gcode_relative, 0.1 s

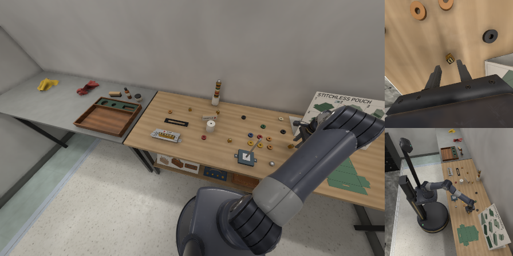R 548 -353 65, 0 0 -100, 100 -2 0, 40. Base. Camera 14 170 746, 58 14 -80, 24 -97 0

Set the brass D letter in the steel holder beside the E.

G91 G1 X0.3 Y0.1 Z-0.5
